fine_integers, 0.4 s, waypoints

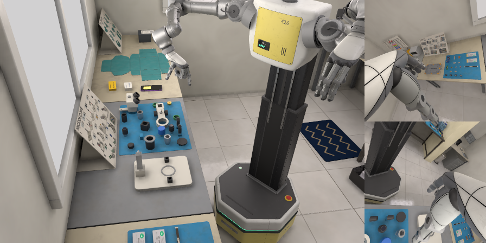R 395 -344 1095, 17 1 -99, -37 93 -5, 74, tips 9 -10 133, 17 112 134, 6 47 81, -11 43 72. L 548 431 1446, 0 0 -100, -100 0 0, 104, tips 9 10 133, 25 -112 135, 7 -113 135, -11 -113 131. Base. Camera 1396 696 1891, -57 -57 -59, -71 70 1
39491,-34441,109510,-5637,29221,-290,7370,874,-1017,13299,1674,11235,13385,638,4711,8051,-1080,4305,7167,54811,43117,144562,22197,-22189,-6,10370,877,990,13310,2490,-11246,13485,651,-11255,13531,-1137,-11329,13127,0,0,0

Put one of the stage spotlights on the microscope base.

34084,-37128,108176,-6411,30776,-27,7356,877,-993,13308,1675,11232,13385,643,4658,8052,-1082,4306,7158,54850,43118,144573,22198,-22187,-12,10370,877,989,13310,2491,-11247,13484,652,-11255,13531,-1137,-11329,13127,0,-6,4
